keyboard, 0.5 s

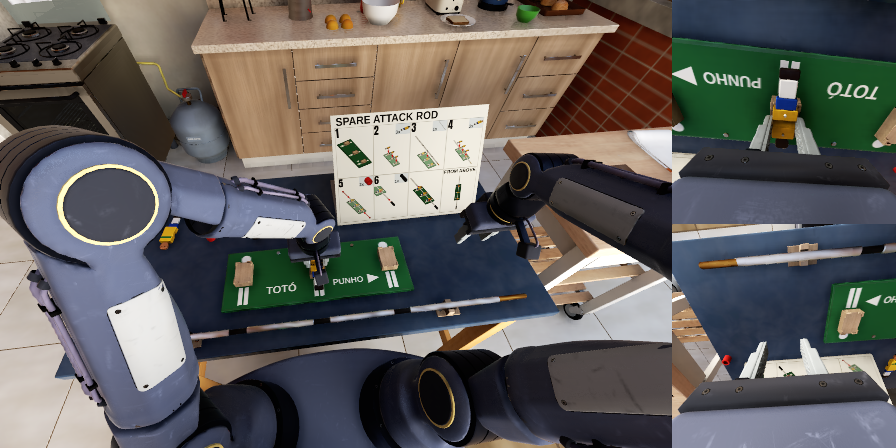R 299 497 339, -3 98 20, -99 0 -13, 46. L -50 605 336, -2 99 16, -99 0 -13, 31. Base. Camera 637, 0 80 60, 100 0 0

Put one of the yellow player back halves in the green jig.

L> a1 f1 z15
